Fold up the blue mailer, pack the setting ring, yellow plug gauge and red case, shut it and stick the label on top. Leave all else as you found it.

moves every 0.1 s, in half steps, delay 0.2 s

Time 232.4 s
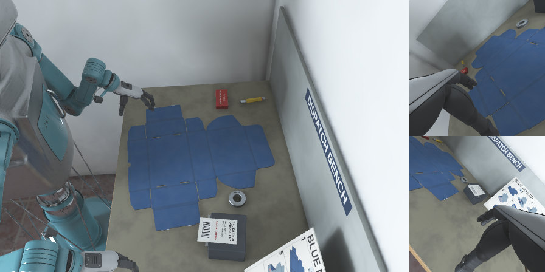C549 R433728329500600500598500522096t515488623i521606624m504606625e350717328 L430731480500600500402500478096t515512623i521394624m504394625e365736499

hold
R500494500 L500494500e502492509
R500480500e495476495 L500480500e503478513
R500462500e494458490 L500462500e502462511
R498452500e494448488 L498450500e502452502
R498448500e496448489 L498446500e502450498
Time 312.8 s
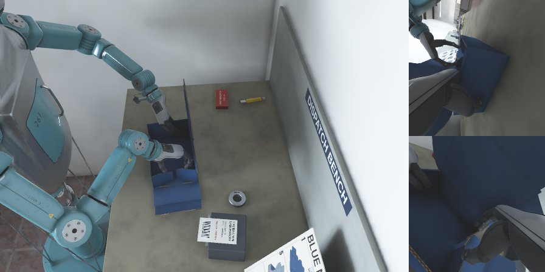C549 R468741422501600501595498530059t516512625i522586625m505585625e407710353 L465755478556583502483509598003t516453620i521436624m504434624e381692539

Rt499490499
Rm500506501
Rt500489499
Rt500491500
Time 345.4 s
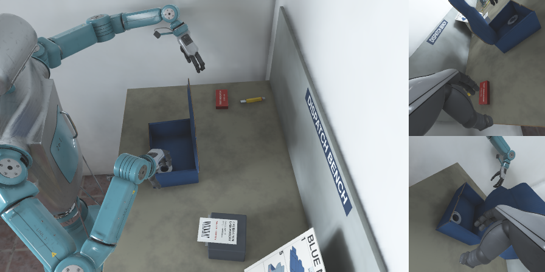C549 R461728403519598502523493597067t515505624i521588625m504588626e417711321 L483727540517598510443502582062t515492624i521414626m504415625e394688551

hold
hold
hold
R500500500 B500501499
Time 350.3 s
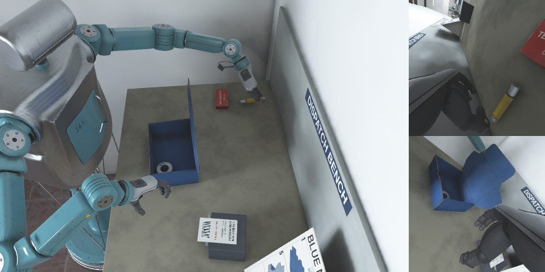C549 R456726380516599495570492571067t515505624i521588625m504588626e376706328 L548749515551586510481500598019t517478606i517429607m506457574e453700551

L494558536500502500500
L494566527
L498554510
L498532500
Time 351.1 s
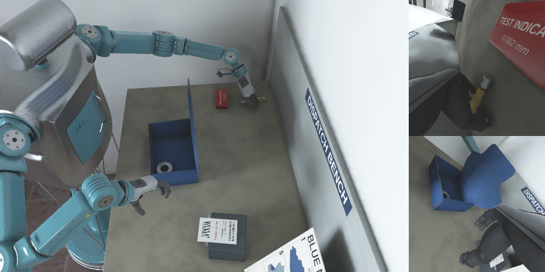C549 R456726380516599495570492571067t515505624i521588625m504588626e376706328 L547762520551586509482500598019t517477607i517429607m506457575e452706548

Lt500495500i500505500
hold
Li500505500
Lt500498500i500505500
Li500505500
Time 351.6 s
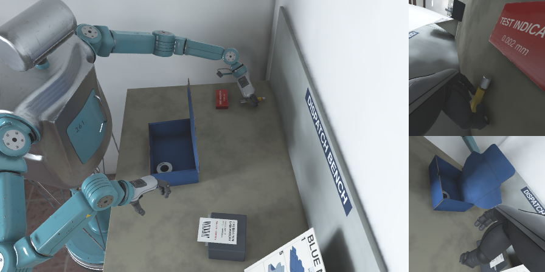C549 R456726380516599495570492571067t515505624i521588625m504588626e376706328 L547762520551586509482500598013t517473607i517433608m506457575e452706548

Lt501498500i501505500
Lt501497500i501505500
Lt500496500i500505500
Lt500500499i500501499
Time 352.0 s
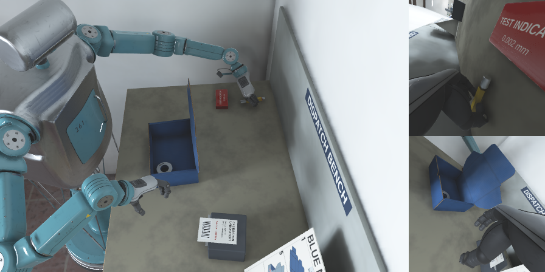C549 R456726380516599495570492571067t515505624i521588625m504588626e376706328 L547762520551586509482500598008t517471607i518439608m506457575e452706548

Lt500498498i500503498m500500498
Lt500495497i501505497m500500497
Lt501494497i501506497m500500497
Lt501493498i502508497m500500497
Lt500495498i501507497m500500497
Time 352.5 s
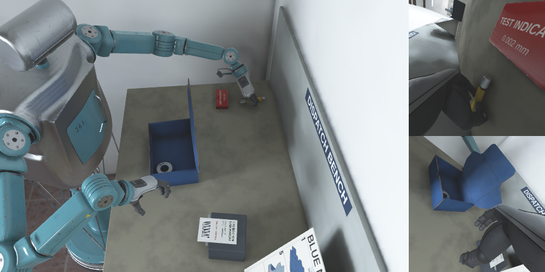C549 R456726380516599495570492571067t515505624i521588625m504588626e376706328 L547762521551586509482500598005t518469606i518440608m506457573e452706548

Lt500497499i501505498m500500497
Lt499498499i500504498m500500497
Lt500498499m500500497
L502502500m500500497
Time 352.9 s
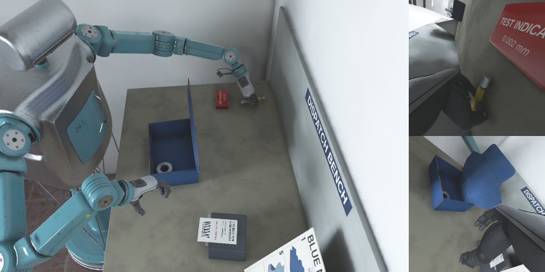C549 R456726380516599495570492571067t515505624i521588625m504588626e376706328 L547762520551586509482500598005t518468607i518440608m506456569e452706548

L502488500m500499498
L502462500i501505498e500476516
L500430500m500499499
L498406500500500502500
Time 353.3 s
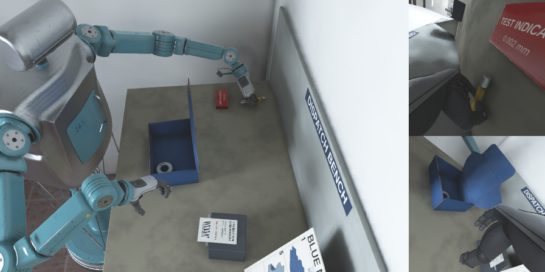C549 R456726380516599496570492571067t515505624i521588625m504588626e376706328 L547761520551586509482500598005t518468607i518440608m506456566e452705549

L489404495500502510500t500497498m500500499
L476416486497504522500t500496497i501505497m500500499
L464442479495504530500t499495497i501506497m500500498
L458466476494504536500t499495497i501507496
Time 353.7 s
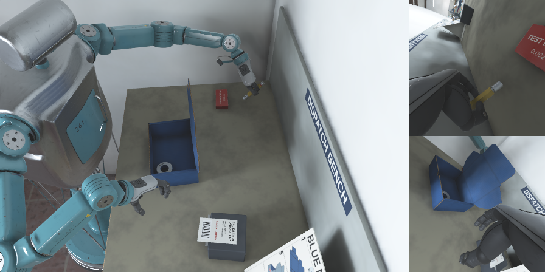C549 R456726380516599495570492571067t515505624i521588625m504588626e376706328 L546744520548587509482500598005t518468607i518441608m506455565e452697554

L459484474494504538500t499494497
L459492474492506537500
L468494480493504529500
L484496490
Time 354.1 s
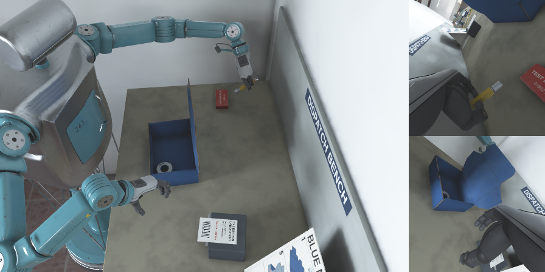C549 R456726380516599495570492571067t515505624i521588625m504588626e376706328 L537736515526596505485499599005t518468607i518441608m506455563e455691551

hold
hold
hold
hold
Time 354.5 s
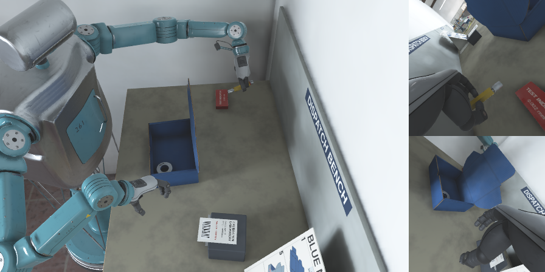C549 R456726380516599495570492571067t515505624i521588625m504588626e376706328 L532735513514599502487500599005t518468607i518441608m506455563e457690549

B500499501
B497492506
B493479517
L497496497 B490465528
B487455537
B485448542
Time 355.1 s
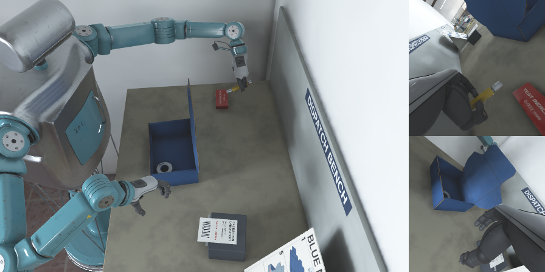C549 R456726379516599496568492573067t515505624i521588625m504588626e377706325 L529736514514599502485500599005t518468607i518441608m506455563e452690547

B484445544
B485447543
B487454538
B490464530
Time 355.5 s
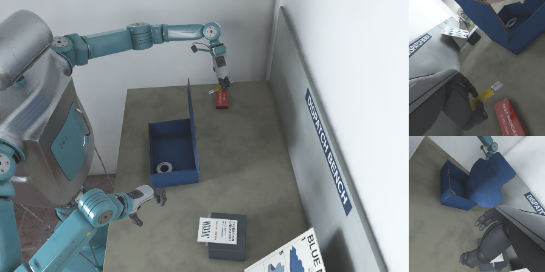C549 R454726371517599498559492580067t515505624i521588625m504588626e383706308 L510735513514599504472500596005t518468607i518441608m506455563e430690538

B493477519
hold
hold
hold
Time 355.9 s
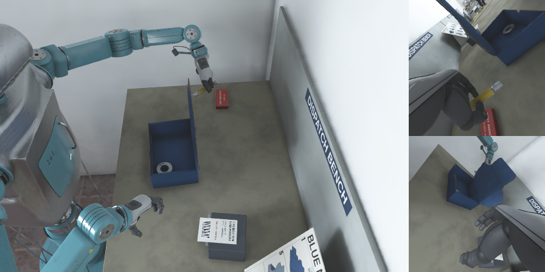C549 R454726364517599500551492586067t515505624i521588625m504588626e389706295 L496735512513599505463500593005t518468607i518441608m506455563e414690529

hold
hold
hold
hold
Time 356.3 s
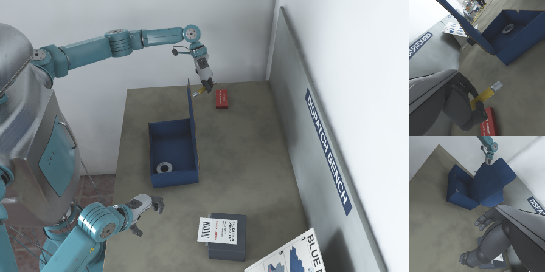C549 R454726365517599499551492586067t515505624i521588625m504588626e389706296 L496736512513599505463500593005t518468607i518441608m506455563e414690529

L457496511500506498500
L413490513501512494500
L396488487501514494500
L408488446501514494500
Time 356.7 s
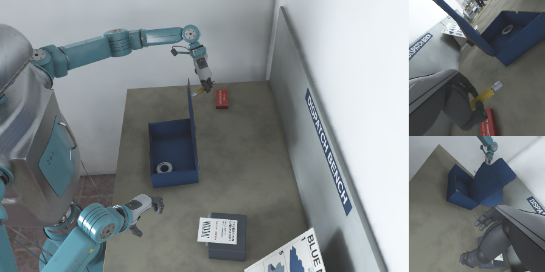C549 R454727365517599500551492586067t515505624i521588625m504588626e389706295 L493735512514599505465500594005t518468607i518441608m506455563e411691532

L423492415501512496500
L433492405500510498500e465490521
L438492402498510498500
L440492402498508498500
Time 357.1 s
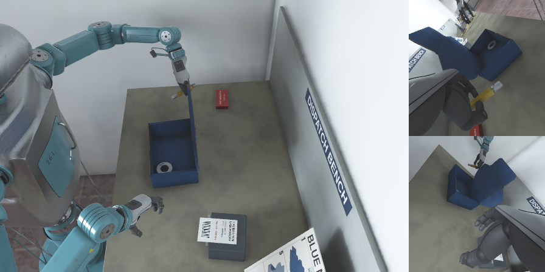C549 R454726365517599500551492586067t515505624i521588625m504588626e389706295 L474733504519598505474500597005t518468607i518441608m506455563e394692545

L445496399500508498500
L454498395500508498500
L476502390498508498500
L498504389498508498500
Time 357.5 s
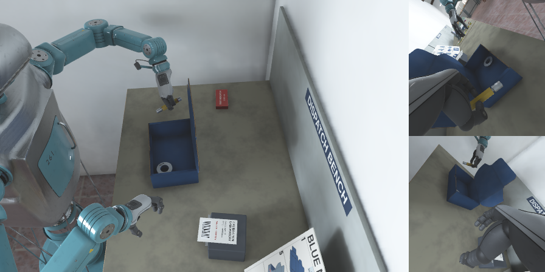C549 R454726365517599500551492586067t515505624i521588625m504588626e389706295 L461732483521598505480500598005t518468607i518441608m506455563e392691546

L524510393500506498500e576520443
L541518399500504498500e579518434
L546532412500504498500
L541542429
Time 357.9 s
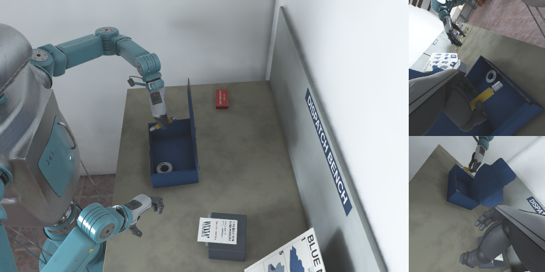C549 R454726365517599499551492586067t515505624i521588625m504588626e389706295 L460733460523597504485500599005t518468607i518441608m506455563e404695537

L523532460
L509514488
hold
hold
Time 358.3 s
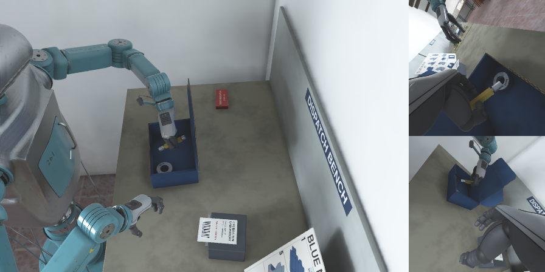C549 R454726365517599499551492586067t515505624i521588625m504588626e389706295 L468740445523597504487499599005t518468607i518441608m506455563e415700525

hold
hold
hold
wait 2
L500536502
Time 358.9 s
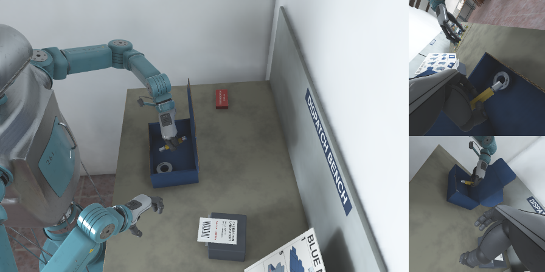C549 R454726365517599500551492586067t515505624i521588625m504588626e389706295 L468740445524597503487500599005t518468607i518441608m506455563e414700525

L500574502500502500500
L500586502
L500576500
L498560500
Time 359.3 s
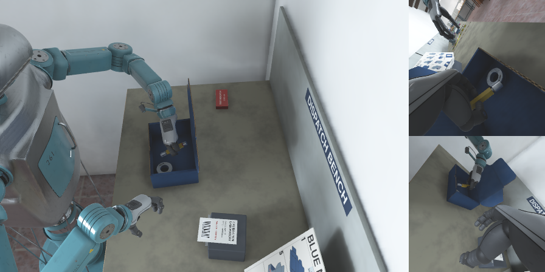C549 R454726365517599500551492586067t515505624i521588625m504588626e389706295 L468750445524597503487500599005t518468607i518441608m506455563e413703525

L498544500
L500524500
Lt499497497i501506497
Lt499498498i501505497
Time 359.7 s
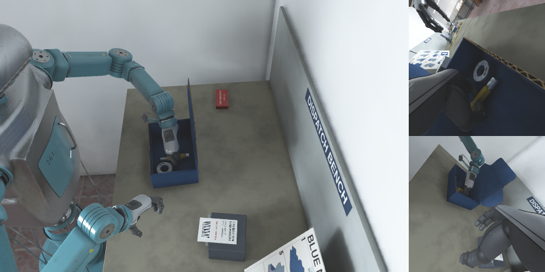C549 R454726365517599500551492586067t515505624i521588625m504588626e389706295 L468762445524597503487500599005t518468607i518441608m506455563e411709523

Lt499497498i501506497
Li501505498
Lt500499500i501502500
Lt500501500i500499500
Lt500502500
Lt500503500i499498500
Lt500503501i499497500
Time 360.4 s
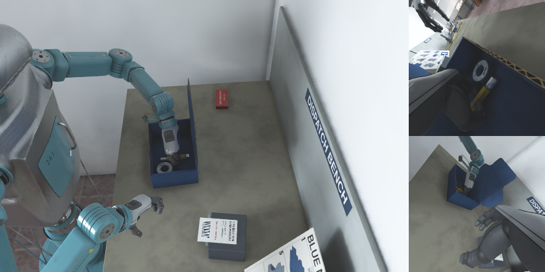C549 R454726365517599500551492586067t515505624i521588625m504588626e389706295 L468762445524597503487500599006t518468607i518440608m506455563e411710523

Lt500506501i499493500m500500502
Lt499506500i499492500m500501506
Lt499503499
Li500498500m500500506
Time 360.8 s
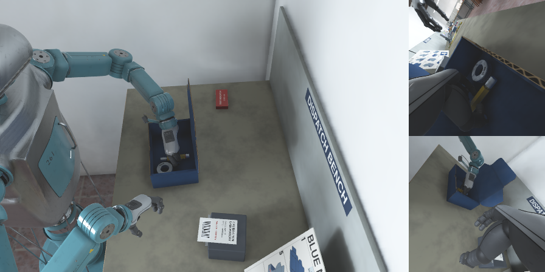C549 R454726365517599500551492586067t515505624i521588625m504588626e389706295 L468762445524597503487500599014t517474607i517435608m506455564e411710523

Lm500500506
hold
Lm500500503
hold
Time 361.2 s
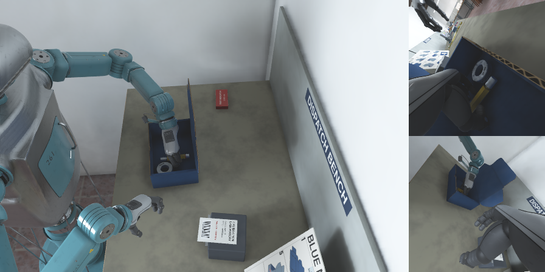C549 R454726365517599500551492586067t515505624i521588625m504588626e389706295 L468762445524597503487500599017t517475606i517431608m506456572e411710523

hold
L500474500
L500446500
L500426500
L500420500e510460510
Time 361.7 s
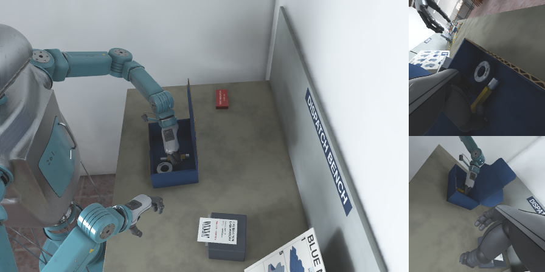C549 R454726365517599500551492586067t515505624i521588625m504588626e389706295 L468758445524597503487500599017t517475606i517431608m506456574e411709523

L500416500
L500420500
L500450500
L500482500
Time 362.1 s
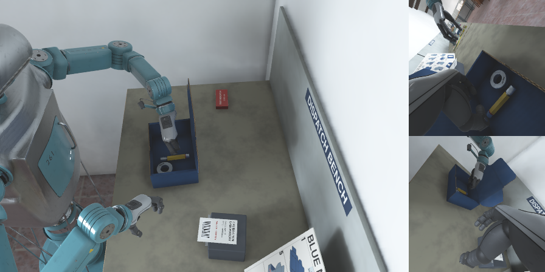C549 R454726365517599500551492586067t515505624i521588625m504588626e389706295 L468741445524597503487500599017t517475606i517431608m506456574e414701525

hold
L500500500
hold
Lt501502504i499496506m500500505
Lt501511514i500485515m499499521
Lt500525517i501472516m498478542
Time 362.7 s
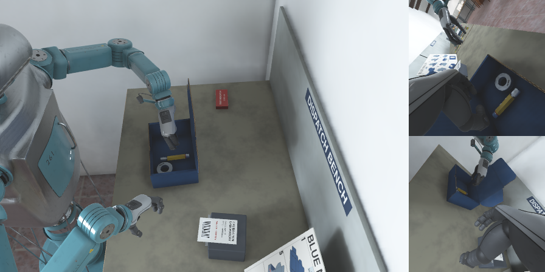C549 R454726365517599500551492586067t515505624i521588625m504588626e389706295 L468737445524597503487500599017t517475606i517431608m506456574e415699525

Lt499531512i503470508m498445544
Lt499524504i505481501m499447528
Lt499512499i504492499m500461509
Lt499505499m500482500
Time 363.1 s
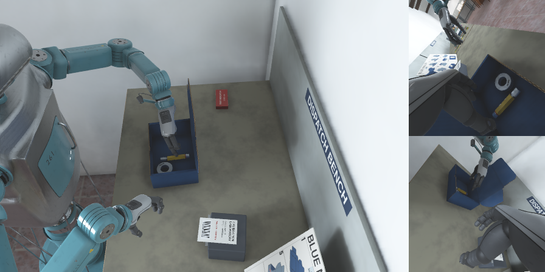C549 R454726365517599500551492586067t515505624i521588625m504588626e389706295 L468737445524597503487500599078t517504625i518399625m504422623e415699525

hold
hold
L490488543498494500500t499496501i500503501m500502500
L479476585498488502500t500490501i500508501m500508500
